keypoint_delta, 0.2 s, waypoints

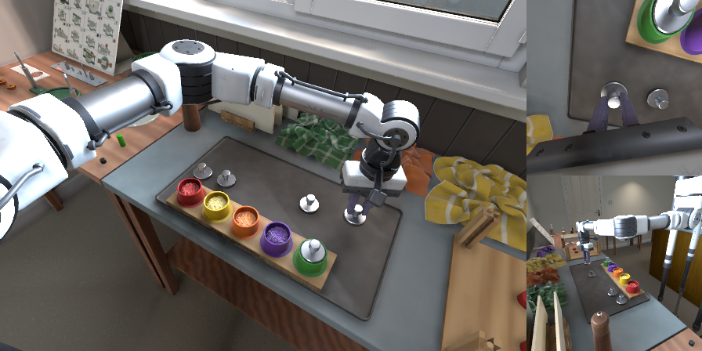R 227 489 382, -1 100 1, -100 -1 8, 21. Base. Camera 568, 3 72 70, 100 -4 0

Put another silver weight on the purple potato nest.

R452487487495499499505499498 B500500500
